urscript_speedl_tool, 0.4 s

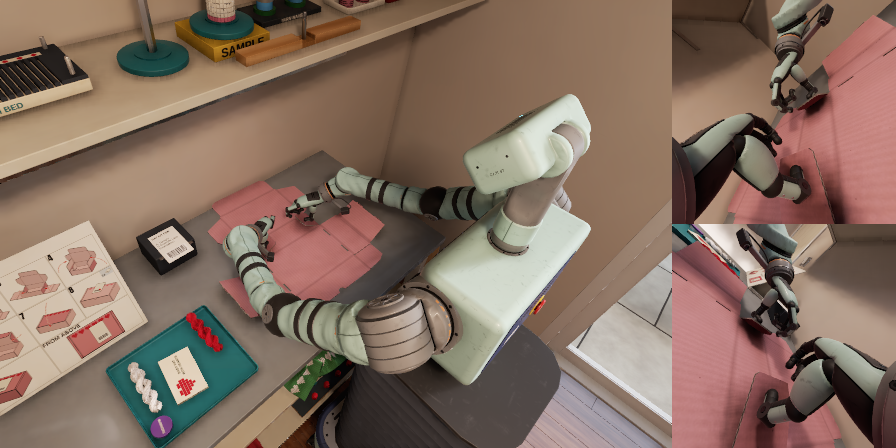R -23 978 916, -35 93 -9, -90 -36 -23, 25, tips 18 14 90, 13 65 92, 5 37 62. L -104 977 838, 10 94 34, -26 35 -90, 25, tips 18 -14 90, 13 -65 91, 5 -37 63. Base. Camera 1017, 8 73 68, 99 -10 0

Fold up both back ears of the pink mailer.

speedl(in_tool([0.013, -0.006, 0.056, -0.26, 0.02, 0.00]), a=5) # right
rq_move(173) # right
set_thumb([-0.010, -0.001, 0.002]) # right
set_index([0.000, 0.000, 0.000]) # right
set_middle([0.000, 0.000, 0.000]) # right
speedl(in_tool([0.012, 0.005, 0.058, 0.28, -0.01, 0.01]), a=5) # left
rq_move(170) # left
set_thumb([-0.008, 0.001, -0.001]) # left
set_index([0.000, 0.000, 0.000]) # left
set_middle([0.000, 0.000, 0.000]) # left
set_base([0.000, 0.000, 0.000])
